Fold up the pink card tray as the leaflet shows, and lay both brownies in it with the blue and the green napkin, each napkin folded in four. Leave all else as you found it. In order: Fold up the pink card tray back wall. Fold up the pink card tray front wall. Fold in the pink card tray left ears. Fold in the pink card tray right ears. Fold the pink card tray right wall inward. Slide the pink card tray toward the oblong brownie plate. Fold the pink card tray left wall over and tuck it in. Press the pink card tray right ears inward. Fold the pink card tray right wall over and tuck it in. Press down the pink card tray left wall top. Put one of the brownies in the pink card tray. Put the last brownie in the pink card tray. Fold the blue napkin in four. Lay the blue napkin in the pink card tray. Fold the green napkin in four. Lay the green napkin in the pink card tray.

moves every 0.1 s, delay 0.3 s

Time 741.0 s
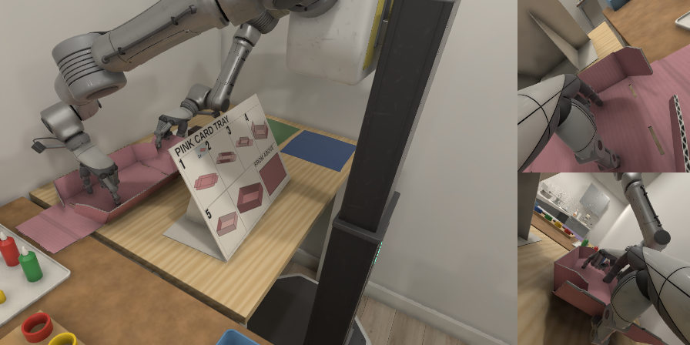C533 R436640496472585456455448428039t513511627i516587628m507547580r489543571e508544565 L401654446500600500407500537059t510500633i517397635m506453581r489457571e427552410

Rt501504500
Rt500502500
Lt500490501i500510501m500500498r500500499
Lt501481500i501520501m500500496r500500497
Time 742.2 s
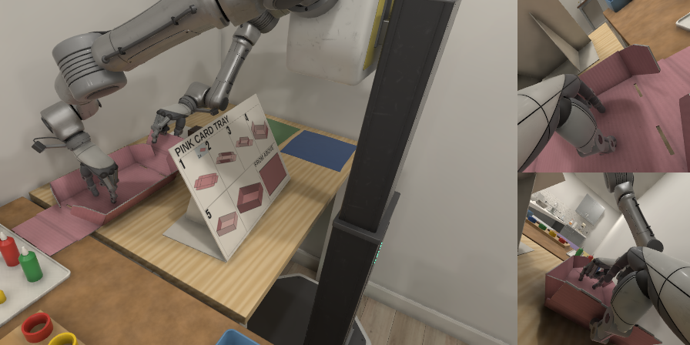C533 R435634494469580449458440432045t512509631i516592633m507547580r489543571e508543565 L402654446501600499407501538029t514478634i516414636m506453574r489457565e427552411

R492497485501500499500i500502500 Li500490499m500500501r500499501
R492501485504500498500t500499500i500504500 Lt499505499m499500503r500500503
R493505485506500497500t500500501i500501500 Li500491499m499500504r500501504
R493507484507500496500t499497501i500504500 Lm500500504
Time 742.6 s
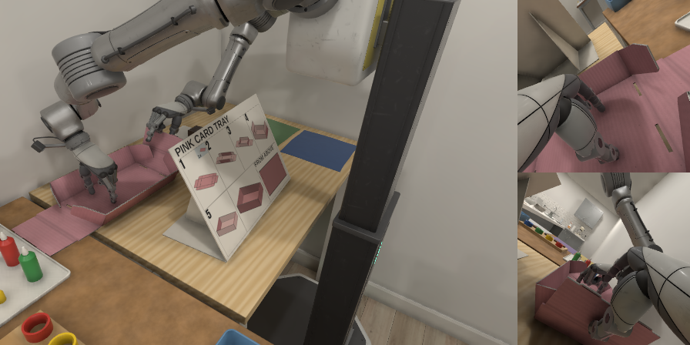C533 R432631490468579448459439432049t511506633i516596635m507547580r489543571e506542564 L401654447501600499407501538045t511493635i516411636m507453571r489455563e427552411

R495506488506500497500t500498501 Lt500502500m500500503r500500503
R498502493504500498500 Li500496500m500500503r500500502
R500500498 Lr500500502
Li500496500
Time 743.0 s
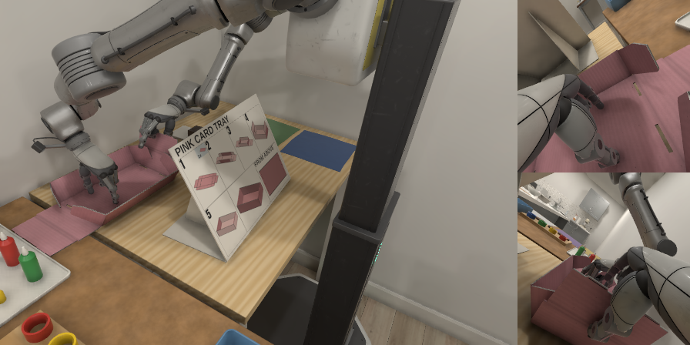C533 R429634484473585454456447427056t511501633i516599635m507547580r489543571e503542560 L401654446501600500407501538051t511496634i516404635m507453575r489456567e427552410

Lt500502500m500500501
R500500498502500499500t500504500
R497503493506500497500 Lr500500501
R495506489509500495500
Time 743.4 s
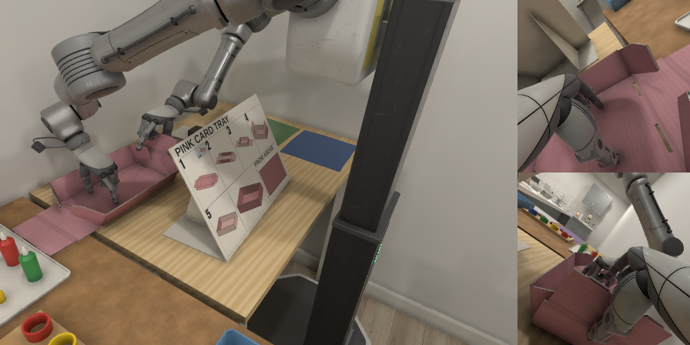C533 R428634483474586456456449426058t510499633i516601635m507547580r489543571e502542559 L401654446501600500407501538051t511496634i516404636m507453578r489456569e427552410

R494507488511500494500t500504501
R495506488511500493500 Lm500500501
R495505489511500494500
R495504490511500494500
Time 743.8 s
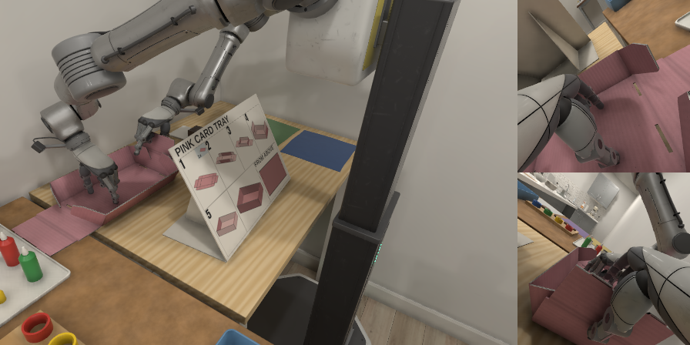C533 R427636481479591465453459422057t510501633i516601635m507547580r489543571e500541557 L401654446501600500407501538052t511497634i516404636m507453578r489456570e427552410

R496504490511500494500
R496504491510501494500
R497504491508500495500t501505501
R498504491507500496500t501506501
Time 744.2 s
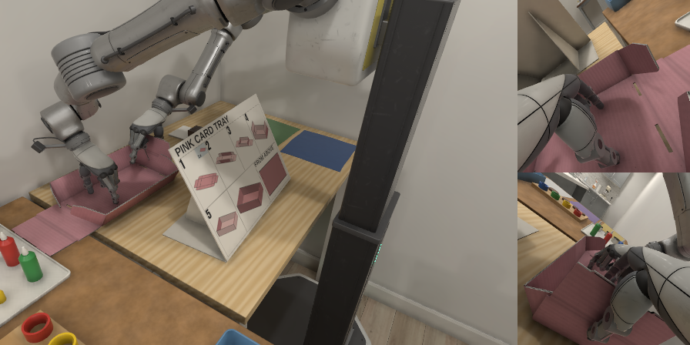C533 R425639478488597480450476417058t510500634i516601635m507547580r489543571e494538551 L401654446501600500407501538052t511497634i516404636m507453579r489456570e427552410

R498504492507500496500
R498503494506500497500t501508501
Rt501509501
Rt501510501
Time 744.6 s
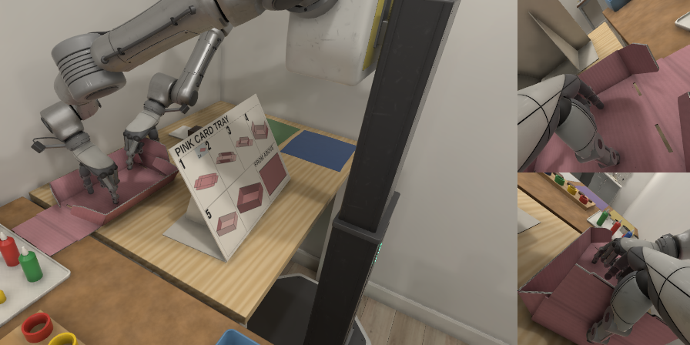C533 R423641475495600492448490415060t510498634i516601635m507547580r489543571e488534542 L401654446501600500407501538052t511497634i516404636m507453579r489456570e427552410

Rt502511501
Rt502512501
R504497500498500502500
R506493504493499504500t502512501
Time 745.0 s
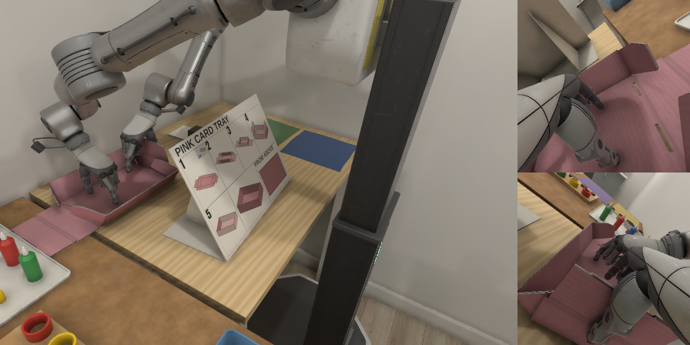C533 R422642475498600496448495415060t510497633i516601635m507547580r489543571e484530537 L401654446501600500407501538052t511497634i516404636m507453579r489456570e427552410

R508489509489499506500t502512501
R510486511488500507500
R511487512489500507500
R511487513490500506500
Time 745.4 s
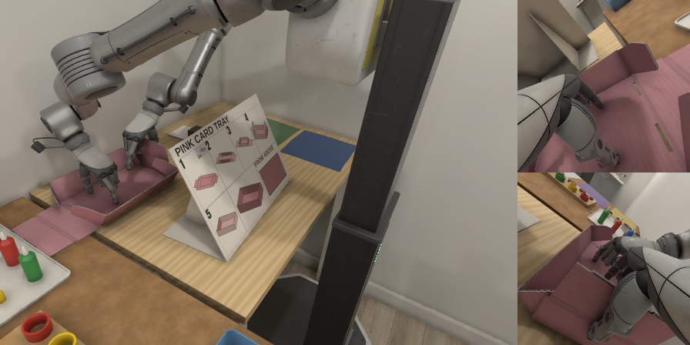C533 R423640476494599490449489415056t511501634i516601635m507547580r489543571e487533542 L401654446501600500407501538052t511497634i516404636m507453579r489456570e427552410

R510487512491500505500t500503500
R510488512491500505500t500501500e506492514
R510488513492500504500i500499500e505490513
R510488515495500503500t500499500e505489513
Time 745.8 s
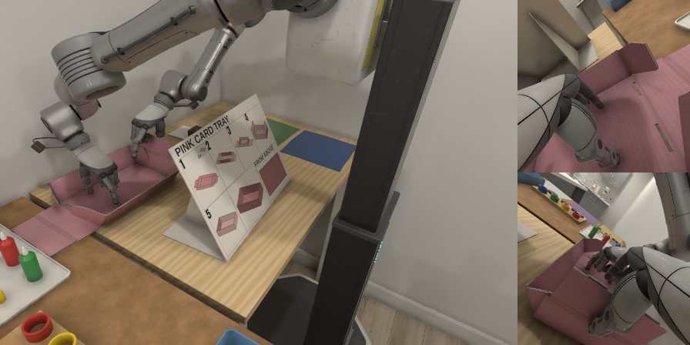C533 R426635481485596476451471418050t512508634i516601635m507547580r489543571e497538555 L401654446501600500407501538052t511497634i516404636m507453579r489456570e427552410

R512489516497500502500i500498500e505488513
R512489517498500501500e505487513
R511489516t500499500i500497500e505486512 L502498498500498501500i500496500
R510487514501500499500t500503500i500496501e503484511 L500487494500495501500r500501501
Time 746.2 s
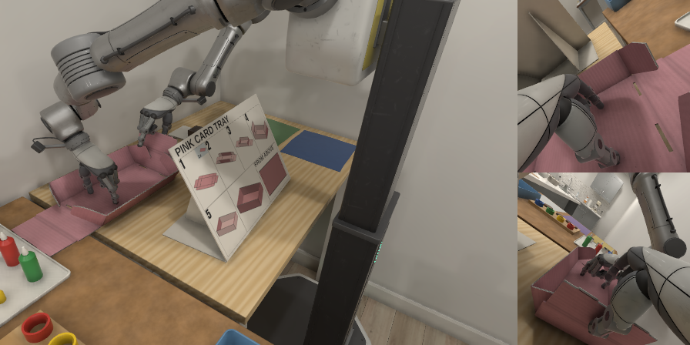C533 R430630486479592467453461421050t511507634i516600635m507547580r489543571e501535563 L401654446501600500407501538052t511497634i516404636m507453579r489456570e427552410

R510486513503500498500t501511500i501488501m500500498r500500498e502481510 L497476491501492501500i500499500m500500501
R510486513504499497500t501523498i501478499m500500496r500500497e500478508 L496471490501491500500
R509488510504499498500t502532495i502469495r500500497e500482506 L498475492500493500500
R506494506502500499500t498491499i499509499m500500502r500500502e497489501
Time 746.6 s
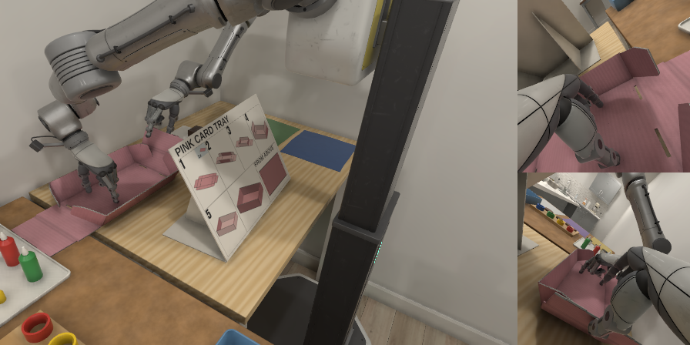C533 R433625493479592467452461421047t512508634i516596636m507547580r489543571e505530570 L401651445500600499406500533055t511498634i516400636m507453579r489457571e426550407

Ri499520500m500500502e495494497 L501496500500499499500
Rm500500502
Rm500500501
hold
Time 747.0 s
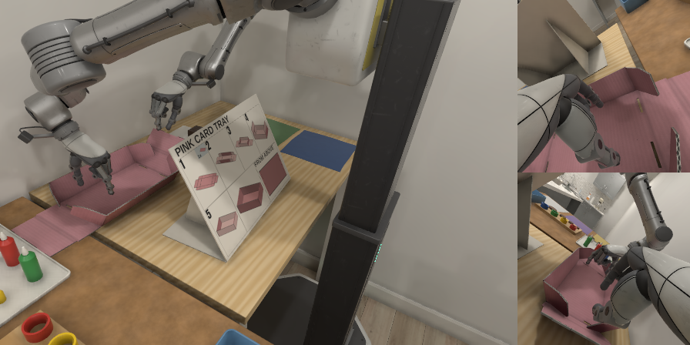C533 R436621497482594471452466419026t514522633i517582635m507547578r489543570e508525574 L400643442499600500403500526055t511498634i516400636m507453580r489457571e423544399

hold
R503499498
hold
hold
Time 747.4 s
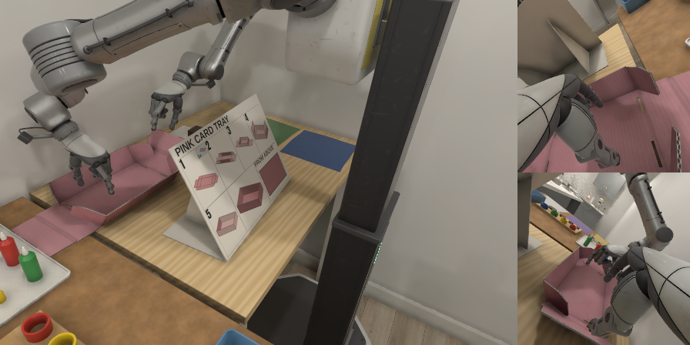C533 R436622497482594471452466419046t512508633i516594634m507547580r489544571e507525573 L400643443500600500403501525055t511498634i516400636m507453580r489457571e423545399

hold
R503499494503495499500t500502500i500498500 L499487497500496501500i500499500
R505499488506489499500t500506500i500493500m500500499r500500499 L498477493500492501500t500495500i500505500m500500499
R504498484507486499500t500502498i500498499m500500501r501500500 L498479490500488499500t500499500i500500499m500501500
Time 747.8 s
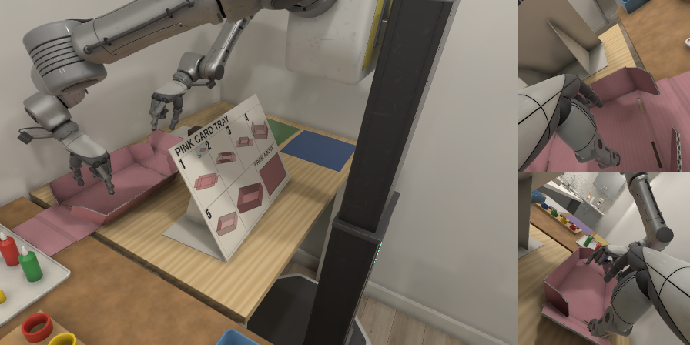C533 R436622497482594471452466419046t512508633i516594634m507547580r489544571e507525573 L400643442500600500403500525055t511498634i516400636m507453580r489457571e423545399

R505498484507486498500t500505500i500495500m500500499r500500499 L501488490501485498500t500498500i500502500m500500501
R504498486507487498500t500497499i500503499m500500501r500500501 L502491492501483498500t500493500i500506500m500500499r500500499
R505499487507487499500t500500497i500500497 L503491493501483498500t500499500i500502500m500499500r500500501
R505499487507487499500t500506499i501495500m500500499r500500499 L503491493500483498500t500499500i500502500r500500501
